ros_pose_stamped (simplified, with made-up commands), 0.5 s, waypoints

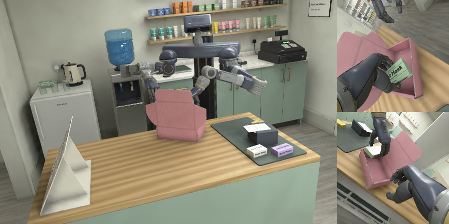R 460 -161 1033, 16 14 -98, 72 66 21, 35, tips 15 22 124, 21 72 125, 4 72 126, -12 72 122, -27 74 109. L 507 57 992, 16 7 -98, -41 91 0, 53, tips 15 -14 124, 21 -81 125, 4 -82 125, -12 -81 122, -27 -79 109. Base. Camera 1919 463 1555, -87 -34 -35, -33 94 -8
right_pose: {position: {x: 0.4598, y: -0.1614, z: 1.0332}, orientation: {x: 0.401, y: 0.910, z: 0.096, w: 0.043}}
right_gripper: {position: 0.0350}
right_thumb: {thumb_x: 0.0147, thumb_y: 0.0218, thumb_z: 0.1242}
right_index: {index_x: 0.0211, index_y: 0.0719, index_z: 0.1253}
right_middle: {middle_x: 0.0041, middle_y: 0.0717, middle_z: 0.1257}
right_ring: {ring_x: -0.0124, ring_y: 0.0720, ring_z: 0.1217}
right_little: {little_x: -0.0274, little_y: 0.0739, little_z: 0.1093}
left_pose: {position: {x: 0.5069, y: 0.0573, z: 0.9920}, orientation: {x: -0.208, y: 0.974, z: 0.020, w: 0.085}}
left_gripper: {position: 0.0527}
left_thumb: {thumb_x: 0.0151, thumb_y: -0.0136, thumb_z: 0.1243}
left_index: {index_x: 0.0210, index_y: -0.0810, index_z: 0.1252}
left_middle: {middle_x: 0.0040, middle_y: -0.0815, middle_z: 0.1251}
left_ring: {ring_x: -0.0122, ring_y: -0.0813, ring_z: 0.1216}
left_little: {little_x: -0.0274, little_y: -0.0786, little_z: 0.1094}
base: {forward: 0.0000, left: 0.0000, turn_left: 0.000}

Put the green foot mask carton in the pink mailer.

right_pose: {position: {x: 0.4597, y: -0.1618, z: 1.0333}, orientation: {x: 0.401, y: 0.910, z: 0.096, w: 0.044}}
right_gripper: {position: 0.0344}
right_thumb: {thumb_x: 0.0146, thumb_y: 0.0222, thumb_z: 0.1245}
right_index: {index_x: 0.0211, index_y: 0.0720, index_z: 0.1260}
right_little: {little_x: -0.0271, little_y: 0.0747, little_z: 0.1088}
left_pose: {position: {x: 0.5359, y: -0.0398, z: 0.9865}, orientation: {x: 0.020, y: 0.996, z: -0.002, w: 0.088}}
left_gripper: {position: 0.0385}
left_thumb: {thumb_x: 0.0147, thumb_y: -0.0314, thumb_z: 0.1214}
left_index: {index_x: 0.0208, index_y: -0.0706, index_z: 0.1243}
left_middle: {middle_x: 0.0041, middle_y: -0.0778, middle_z: 0.1240}
left_ring: {ring_x: -0.0127, ring_y: -0.0777, ring_z: 0.1208}
left_little: {little_x: -0.0273, little_y: -0.0788, little_z: 0.1094}
